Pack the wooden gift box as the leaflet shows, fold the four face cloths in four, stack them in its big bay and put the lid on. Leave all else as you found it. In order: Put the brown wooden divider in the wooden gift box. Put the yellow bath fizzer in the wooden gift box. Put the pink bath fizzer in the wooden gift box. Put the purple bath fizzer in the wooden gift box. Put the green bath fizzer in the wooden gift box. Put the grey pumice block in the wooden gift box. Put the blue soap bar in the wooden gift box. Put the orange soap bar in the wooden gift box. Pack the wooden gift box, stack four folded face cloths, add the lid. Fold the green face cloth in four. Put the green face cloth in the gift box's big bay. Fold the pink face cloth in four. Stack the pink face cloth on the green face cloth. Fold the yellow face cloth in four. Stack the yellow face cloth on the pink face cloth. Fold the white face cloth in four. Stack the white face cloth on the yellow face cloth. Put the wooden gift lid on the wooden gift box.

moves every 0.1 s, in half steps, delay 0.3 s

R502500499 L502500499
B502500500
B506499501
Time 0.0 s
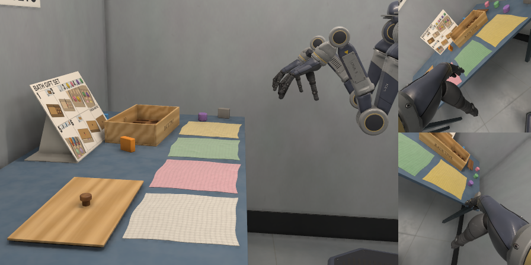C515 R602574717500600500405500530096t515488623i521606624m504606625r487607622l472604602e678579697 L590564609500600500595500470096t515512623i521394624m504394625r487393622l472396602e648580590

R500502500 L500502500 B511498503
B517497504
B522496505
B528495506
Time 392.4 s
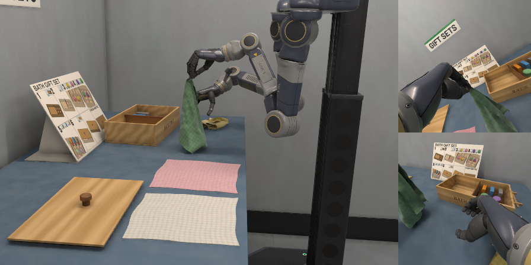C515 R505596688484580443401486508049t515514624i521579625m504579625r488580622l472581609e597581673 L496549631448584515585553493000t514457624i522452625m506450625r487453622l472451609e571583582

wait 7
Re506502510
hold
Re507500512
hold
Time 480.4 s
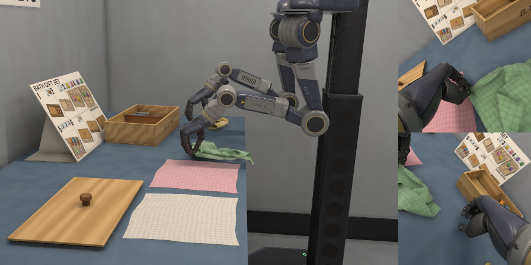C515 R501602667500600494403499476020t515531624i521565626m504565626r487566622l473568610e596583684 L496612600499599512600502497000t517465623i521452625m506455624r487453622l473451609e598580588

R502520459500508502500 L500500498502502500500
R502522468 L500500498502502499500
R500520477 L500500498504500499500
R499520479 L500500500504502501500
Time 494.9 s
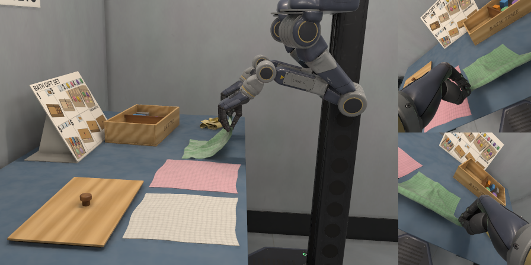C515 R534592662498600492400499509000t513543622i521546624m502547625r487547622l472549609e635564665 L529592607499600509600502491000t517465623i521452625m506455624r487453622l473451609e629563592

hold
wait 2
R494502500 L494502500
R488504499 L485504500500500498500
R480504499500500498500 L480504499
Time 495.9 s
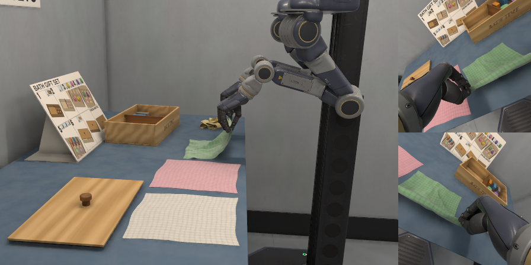C515 R533593662500600492400501509000t513543622i521546624m502547625r487547622l472549609e632566665 L528593607501600509600499491000t517465623i521452625m506455624r487453622l473451609e626565592

R471504501499500498500 L471504499500500498500
R471506501499500498500 L471506501501500496500
R469508498500500498500 L471508501
R471510499501500496500 L471508499499500498500
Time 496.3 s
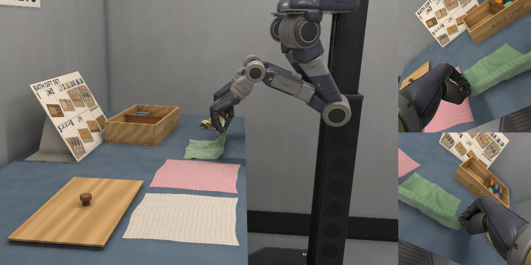C515 R526593662502600491400503509000t513543622i521546624m502547625r487547622l472549609e622573668 L522593606504600508600497491000t517465623i521452625m506455624r487453622l473451609e616573591

R471508501 L471508499499500498500
R471508501499500498500 L471508501
R471508499499500498500 L469508500500500498500
R471508499499500498500 L471510499501500496500
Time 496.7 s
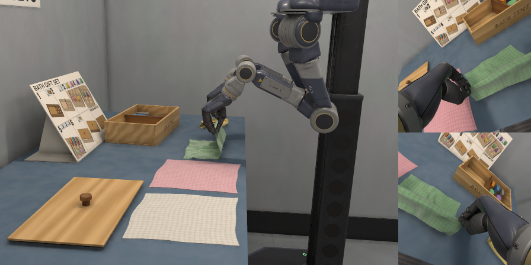C515 R520595662505600491401506509000t513543622i521546624m502547625r487547622l472549609e611579673 L515595606506599508599495491000t517465623i521452625m506455624r487453622l473451609e606578589

R471510499 L471510499501500496500
R473514499500500498500 L475512500
R477516500501500496500 L477516500499500498500
R479518501 L479518501499500498500
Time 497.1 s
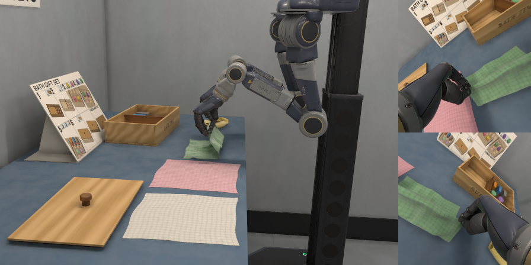C515 R513596662507599491401508508000t513543622i521546624m502547625r487547622l472549609e601582680 L508596606508599508599492491000t517465623i521452625m506455624r487453622l473451609e596581585

R479520501499500498500 L479518501500500498500
R480520499499500498500 L480520499500500498500
R480518499499500498500 L480520499499500498500
R480518499 L480520499499500498500
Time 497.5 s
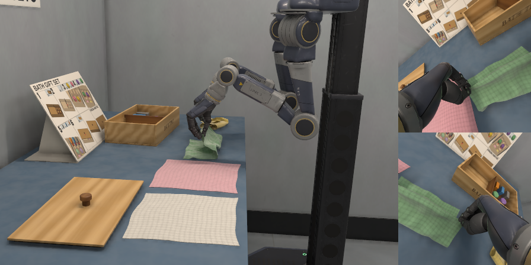C515 R508599662509599491401510509000t513543622i521546624m502547625r487547622l472549609e594583686 L503599606511599507599490491000t517465623i521452625m506455624r487453622l473451609e589583582

R479520501500500498500 L479520501500500498500
R481520501 L482518499500500498500
R484518500499500498500 L485518500500500498500
R487518501 L487518501500500498500
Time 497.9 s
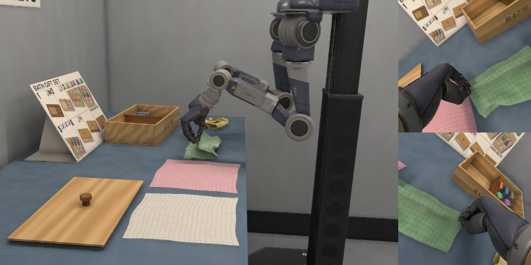C515 R503604662511599490401512508000t513543622i521546624m502547625r487547622l472549609e589583691 L498604606513599507599488491000t517465623i521452625m506455624r487453622l473451609e585583580

R491518502500500498500 L489518501
R492518500500500498500 L492518500500500498500
R492518500 L494518500
R493518502 L492518500
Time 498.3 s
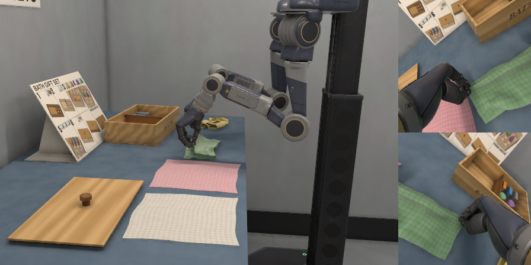C515 R499608662513599490401514508000t513543622i521546624m502547625r487547622l472549609e585583694 L494608606515599507599486491000t517465623i521452625m506455624r487453622l473451609e581583578

R493518502500500498500 L491518502498500500500
R492518500 L492518500499500498500
R492518500499500498500 L492518500
R494514500 L494514500
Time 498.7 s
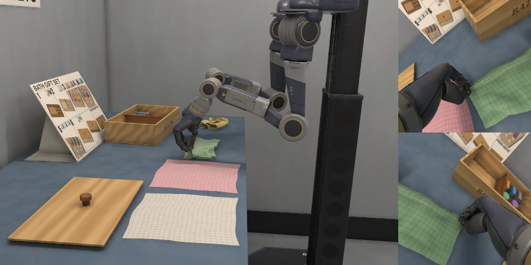C515 R497611662515598490402515508000t513543622i521546624m502547625r487547622l472549609e584582695 L492612606516598508598485491000t517465623i521452625m506455624r487453622l473451609e580583578

R496510501 L498508501
Re496498509 L500506500
L500502500500500498500
hold
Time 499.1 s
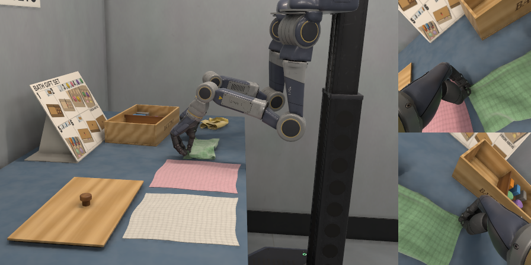C515 R495615662517598490402517508000t513543622i521546624m502547625r487547622l472549609e581582696 L490615606517598507598483491000t517465623i521452625m506455624r487453622l473451609e578583577

hold
hold
R500502500
R496502501 L500502500
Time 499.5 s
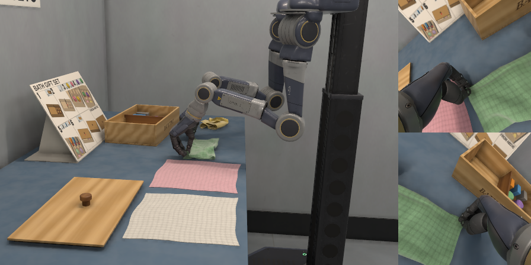C515 R495616662516598490402517508000t513543622i521546624m502547625r487547622l472549609e581582697 L490615607518598507598482491000t517465623i521452625m506455624r487453622l473451609e577583577

R492500500
R490500499t506525487i497483491l500501500 L498502500t502470487i497519491m499507496
R489500501t505516493i498491496m502496497r500505500l499505501 L498500500t501478491i498511495m499501498r500495500l499496500
R491500502t503498500i500507500m501509499r500510500l498513501 L498500500t499495498i499494500m499489501r500490500l498489501
R494500500t502484502i500518501m500518500r499519500l500519500 L498500501t498507501i500483501m498480501r499482500l499482501
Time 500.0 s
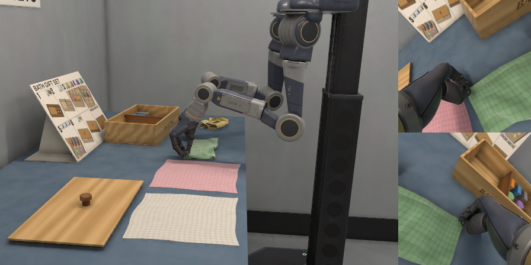C515 R493616662516598490402517508000t513543622i521546624m502547625r487547622l472549609e579581698 L490616607518598507598482491000t517465623i521452625m506455624r487453622l473451609e577583576

Rt502482503i501517501m501515500r500514500l501514499 Lt498511502i501482501m498478502r500487500l500487500
R498500500t501486503i500514501m501513501r501509500 L500498500t499512502i501485500m499485501r501491500l501494499
Rt500494501i500506500m501506500r501505500l501504499 L500498500t500506500i500494499m499495500r501495500l501495499
R498500500t500499500 L498498500t500501500
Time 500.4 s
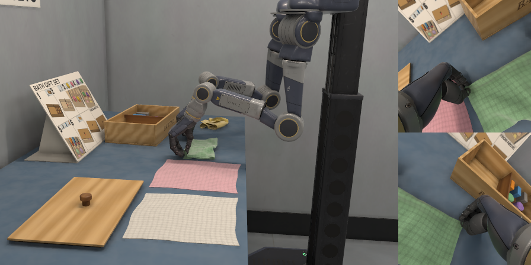C515 R491615662516598490402517508000t514540622i521553625m503555625r487557622l471560610e577581699 L489615607518598507598482491002t516463623i520445625m505446625r487443622l471440610e576583576

R498498500 L498498500i500501500m500501500
L498494500499500504500r500499500
R500498502 L498486501500500506500
R500492502501500502500 L498480501502500509500
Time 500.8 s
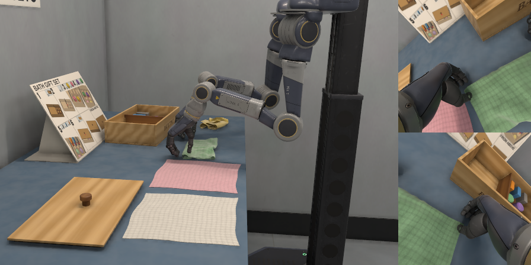C515 R491615662516598490402517508026t515526625i521567626m504567625r488567622l472569609e576581700 L488615607518598507598482491027t515474624i521432625m504432625r488433622l473431609e575583576

R498484500500500506500 L498474500502500509500
R498480500500500508500 L498474500500500508500
R500476502502500509500 L499474498499502510500t500504500i500496500m500496500r500496500l500496500
R502476500502500509500 L502478490502508509500t500509500i500491500m500491500r500491500l500491500
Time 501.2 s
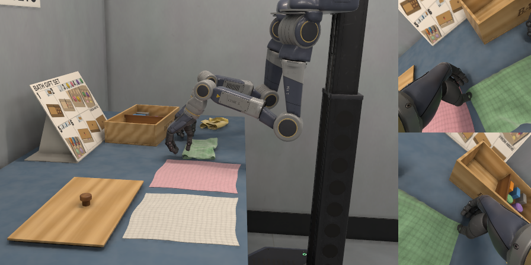C515 R490614663516598490402517508026t515526624i521567625m504568625r488568622l473570609e575581700 L487612607514599508599487491026t515474625i521433625m504433625r488432622l473430609e576583576

R504478499500502508500t500498500i500502500m500502500r500502500l500502500 L505482481501514504500
R513484497500504506500 L506486475501520502500
R521490497503506505500 L509486473501522502500
R528494497501506502500 L511486474501522502500
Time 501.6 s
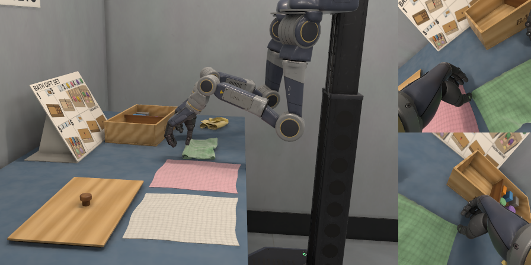C515 R489609663509599491401510508026t515526624i521567625m504568625r488568622l473570609e577581699 L487606606508599508599493488033t515477625i521429625m504429626r488428622l473426609e577583577

R532496498502508500500 L511486474501522504500
R534498496502508500500 L509486473501520502500
R534498496502508500500 L509486473501520502500
R534498496502508500500 L509486473501522502500
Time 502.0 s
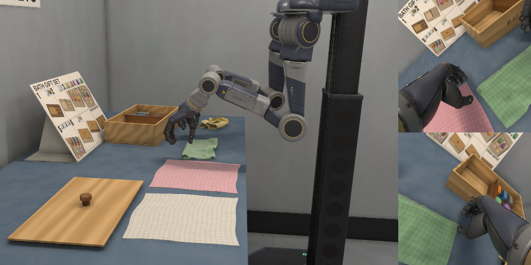C515 R493606662505599491401506512030t515525624i521569625m504570625r488570622l472572609e582582696 L488603600507599508596495473044t515482625i521424625m504424626r488423622l473421609e578583577

R534498496502508500500 L511488474500522502500
R533498498502508500500 L509488473500520502500
R533498498502508500500 L509488473501520502500
R532500496502508500500 L507490473501520502500
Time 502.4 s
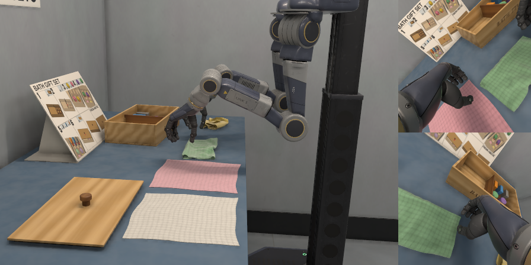C515 R501605661504600492402505519030t515525624i521569625m504570625r488570622l472572609e593583688 L490599594505600507590498456044t515482625i521424625m504424626r488423622l473421609e577583577

R530500495502508500500 L505492472500520500500
R528506497501506502500 L503496474500520500500e482496475
R526510496501504502500e547484460 L503498474500518500500
R524512496503504503500 L501500473500516500500
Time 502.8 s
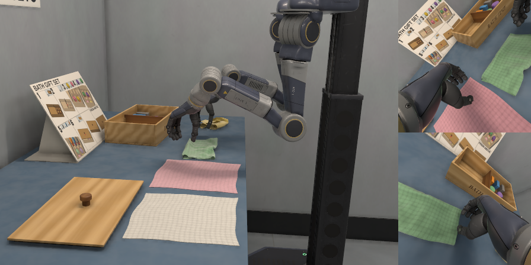C515 R507605661503600493403505525030t515525624i521569626m504570625r488570622l472572609e600582682 L492597588505600507583500444044t515482625i521424625m504424626r488423622l473421609e575583575

R523512498503504503500 L500500475500518500500
R523512498501504502500 L500498475500518498500
R524512496501506504500 L501498473500518500500
R524512496 L501498473500518500500
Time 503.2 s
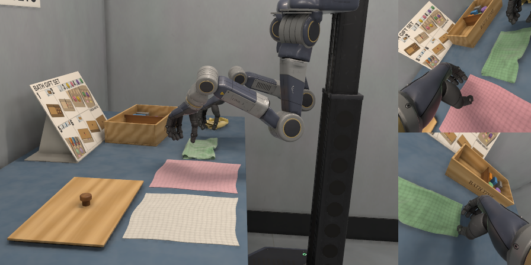C515 R513606660501600495404503529030t515525624i521569625m504570625r488570622l472572609e609579675 L492596582505600506574500433044t515482625i521424625m504424626r488423622l473421609e572582570

R523512498501504502500 L502498476500516500500
R517510498501504502500 L501500480500512500500
R513508499 L502500486500510500500
R508506500
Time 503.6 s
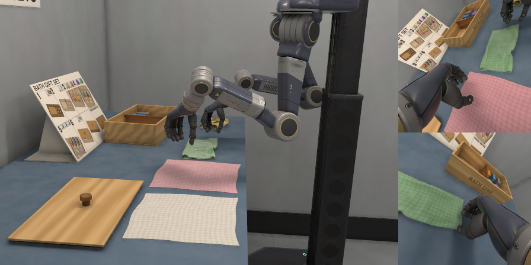C515 R518608659499600496405500532030t515525624i521569626m504570625r488570622l472572609e618575670 L492595577507600506563500423044t515482625i521424625m504424626r488423622l473421609e567581566

hold
L500502500
hold
hold
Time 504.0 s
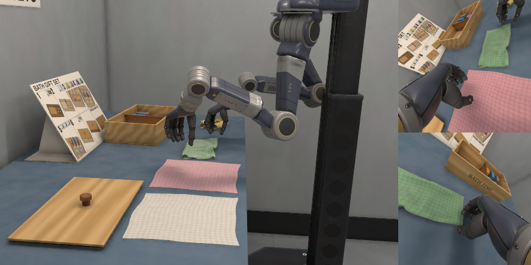C515 R520610659497600496406499534030t515525624i521569626m504570625r488570622l472572609e622573669 L492595573507600505558500418044t515482625i521424625m504424626r488423622l473421609e565580563

L502500500
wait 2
R500506500
R498510501
R495516503
R493520502
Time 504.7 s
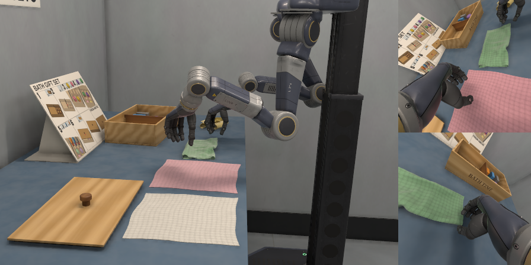C515 R520610659497600496406499534030t515525624i521569625m504570625r488570622l472572609e622573669 L492595573507600505558500418044t515482625i521424625m504424626r488423622l473421609e565580563

R495520503
R497518503
R500518500
R502516500
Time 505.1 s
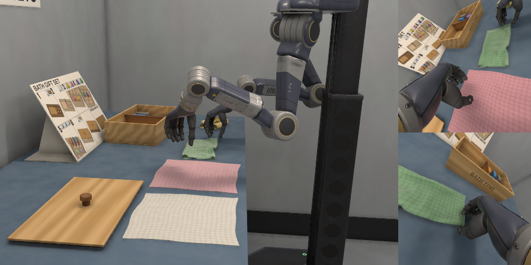C515 R519614659498600496406499534030t515525624i521569626m504570625r488570622l472572609e622574669 L492595573507600505558500418044t515482625i521424625m504424626r488423622l473421609e565580563

R502514500
R500512500
R500508500
R502504500
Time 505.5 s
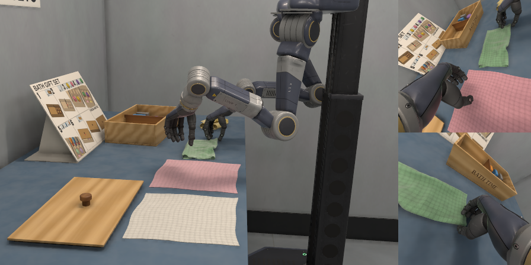C515 R519617660497600496406499534030t515525624i521569626m504570625r488570622l472572609e622573669 L492595573507600505558500418044t515482625i521424625m504424626r488423622l473421609e565580563

R502504500
Ri500501500
hold
hold
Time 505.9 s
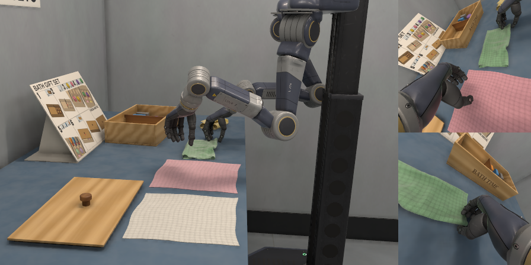C515 R519618660497600496406498534029t515525624i521569625m504569625r488570622l472572609e622573669 L492595573507600505558500418044t515482625i521424625m504424626r488423622l473421609e565580563

hold
R502504500t500505500i500496500m500496500r500494500l500495500
hold
Rt500505500i500496500m500496500r500494500l500495500
R504504499t500504500i500495500m500495500r500494500l500496500
Rt500504500i500495500r500494500l500496500
Rt500504500i500494500m500495500r500494500l500496500
Rt500504500i500493500m500495500r500494500l500496500
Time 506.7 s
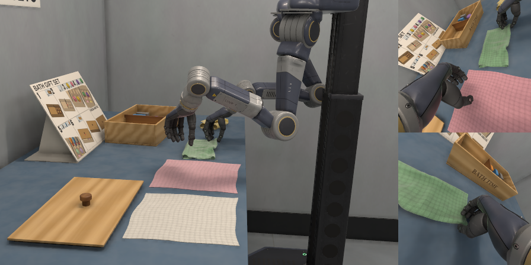C515 R518618660497600497406498534022t515529624i521567625m504566625r488564622l472567609e622573669 L492595573507600505558500418044t515482625i521424625m504424626r488423622l473421609e565580563

Rt500504500i500493499m500495500r500494500l500496500
Rt500505500i500492499m500495500r500494500l500496500
Rt500505500i500492499m500495500r500494499l500496500
Rt500506500m500495500r500494499l500496500
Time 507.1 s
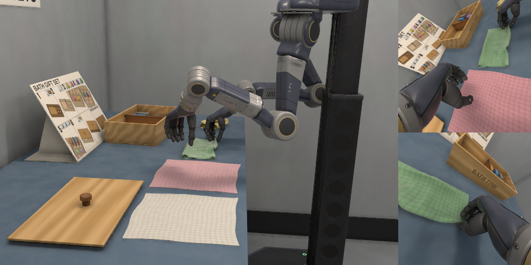C515 R519618660497600497406498534013t515533624i521563626m504561625r488557622l472562609e622573669 L492595573507600505558500418044t515482625i521424625m504424626r488423622l473421609e565580563

Rt500506500i500493500m500495500l500496500
Rt500507499i499493499m500494499l500496500
Rt500509499i499492498m500499499l500495500
Rt501507499i499495498m500498499l501494500
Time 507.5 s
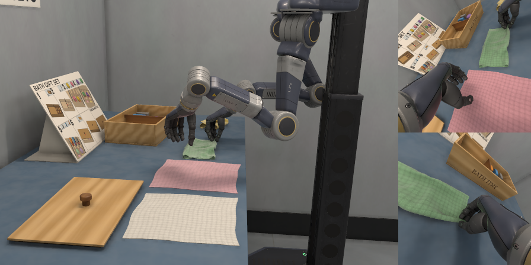C515 R519618660497600497406498534003t515537625i522556626m504555626r488549621l472557609e622573669 L492595573507600505558500418044t515482625i521424625m504424626r488423622l473421609e565580563

Rt502518493i499490496m501495498
Rt504530486i498482493m501491496
Rt505539479i498478490m501489495
hold
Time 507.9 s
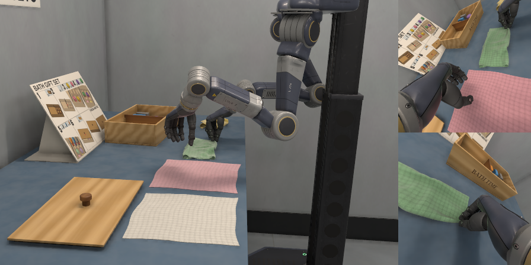C515 R519618660497600497406498534000t514539626i521552626m504554625r488547621l472551609e622573669 L492595573507600505558500418044t515482625i521424625m504424626r488423622l473421609e565580563

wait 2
R504508501
hold
R504510499
hold
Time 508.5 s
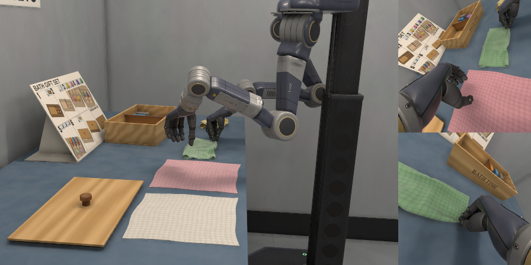C515 R519617660497600496406498534000t514541625i521549625m504551625r488547621l473549609e622573669 L492595573507600505558500418044t515482625i521424625m504424626r488423622l473421609e565580563

hold
R504508499
hold
hold
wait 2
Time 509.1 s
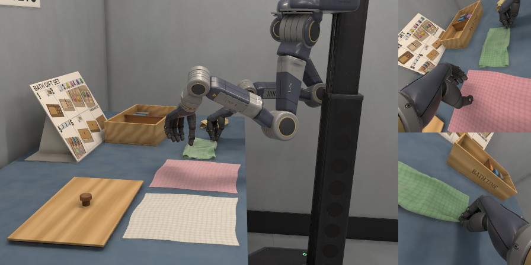C515 R519617660497600496406498534000t513542625i521549625m504551625r488547621l473549609e623573669 L492595573507600505558500418044t515482625i521424625m504424626r488423622l473421609e565580563

hold
hold
R502508499
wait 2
R502506500
R500502500
R500498500
R498492500
R498488500
R498488501
R498488501
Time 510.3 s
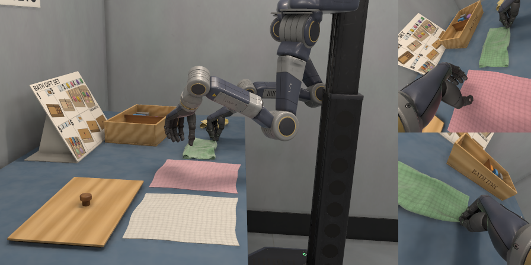C515 R519617659497600496406499534000t513542624i521548625m504551625r488547621l473549609e622573669 L492595573507600505558500418044t515482625i521424625m504424626r488423622l473421609e565580563

R498488501
R498490501
R500494500
R500498500
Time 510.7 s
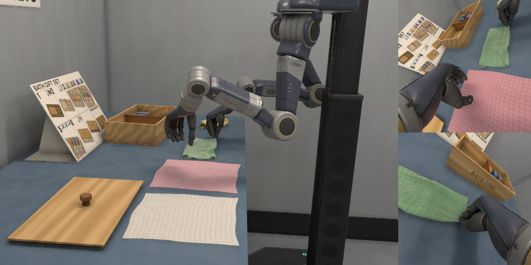C515 R519614659498600496406499534000t513542624i521548625m504551625r488547621l473549609e621574669 L492595573507600505558500418044t515482625i521424625m504424626r488423622l473421609e565580563

hold
hold
hold
hold
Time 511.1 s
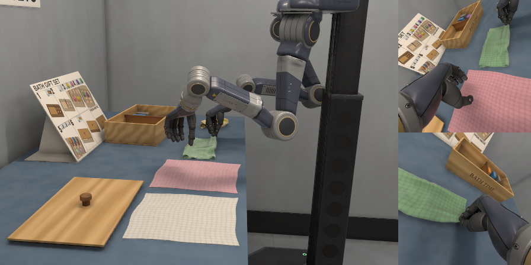C515 R518612659497600496406499534000t513542624i521548625m504551625r488547621l473549609e620574670 L492595573507600505558500418044t515482625i521424625m504424626r488423622l473421609e565580563

R496500499500494500500
R491498496500486500500
R485498494500478500500
R479498495500472500500
R477498492500468500500
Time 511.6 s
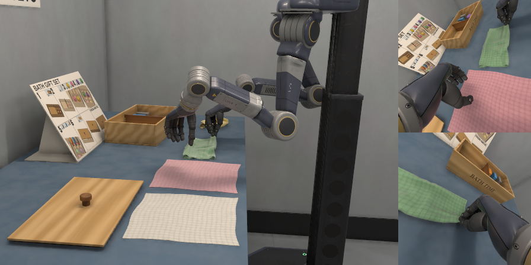C515 R517612659498600496405499531000t513542624i521548625m504551625r488547621l473549609e620575670 L492595573507600505558500418044t515482625i521424625m504424626r488423622l473421609e565580563

R477498492499468498500
R478498490499468498500
R477496492500468500500
R478496488500468500500m501490495
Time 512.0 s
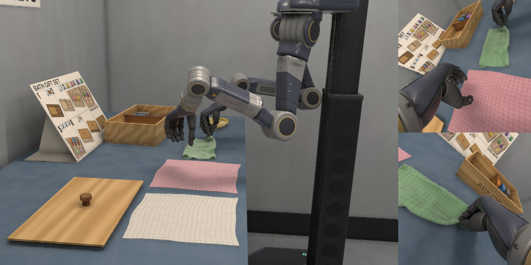C515 R513612657499600496400499509000t513543624i521548625m504552625r488547621l473549609e615578674 L492595573507600505558500418044t515482625i521424625m504424626r488423622l473421609e565580563

R479496484500468500500
R478498482500468498500
R476498481499468498500
R478498480499468498500
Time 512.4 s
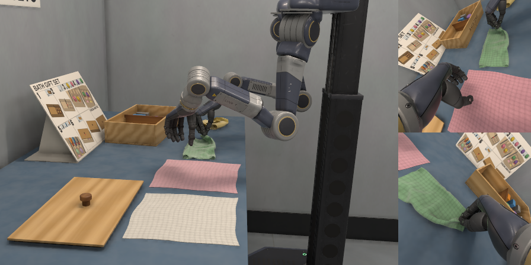C515 R508611655501600496401500484000t512543624i521548625m504552625r488547621l473549609e606581680 L492595573507600505558500418044t515482625i521424625m504424626r488423622l473421609e565580563

R481496479500470500500
R484496475500470500500
R484498475500468500500
R486498476500468500500
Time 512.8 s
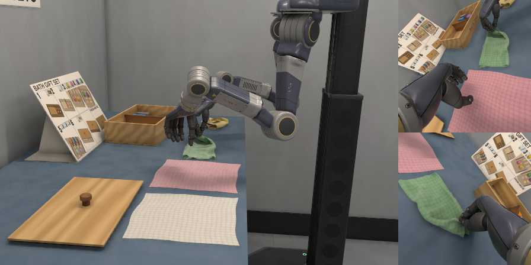C515 R502610650504600497408502461000t512543624i521548625m504552625r488547621l473549609e595583686 L492595573507600505558500418044t515482625i521424625m504424626r488423622l473421609e565580563

R486498474500468500500
R489498472500468498500
R491498471500468498500e448490526
R493500471500468500500e451488523
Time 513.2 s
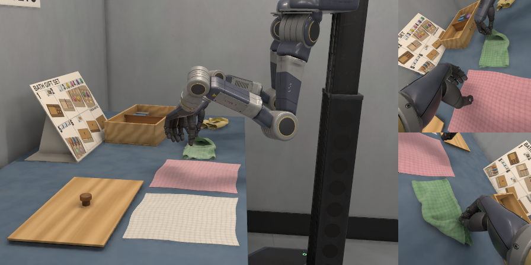C515 R499609645504600499420503440000t512544624i521548625m504553626r488547621l473549609e584583692 L492595573507600505558500418044t515482625i521424625m504424626r488423622l473421609e565580563

R494500474500470500500t507531483
R495498478500476500500
R498498483498482500500
R500500492
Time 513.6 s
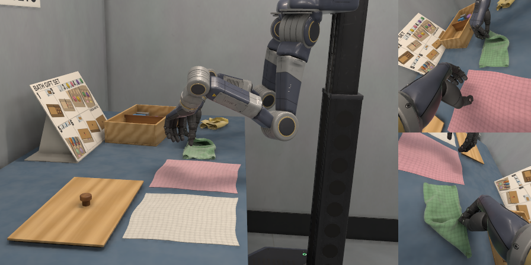C515 R496609639506600501438504422000t512546623i521546624m503554626r488547621l473549609e572580697 L492595573507600505558500418044t515482625i521424625m504424626r488423622l473421609e565580563

hold
hold
hold
hold
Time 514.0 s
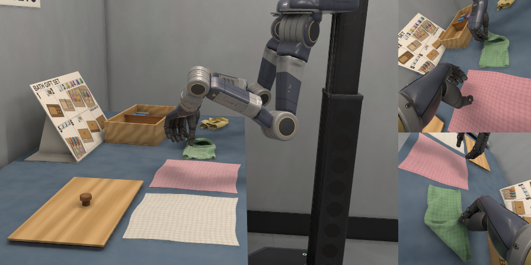C515 R496608636506600501446504416000t512547623i521546624m503554626r488547621l473549609e566579698 L492595573507600505558500418044t515482625i521424625m504424626r488423622l473421609e565580563

R501502494500492500500
R502502484502484500500
R502502476502476500500
R502502469500468500500
R502502468500466500500t507531483
R505502466500466500500
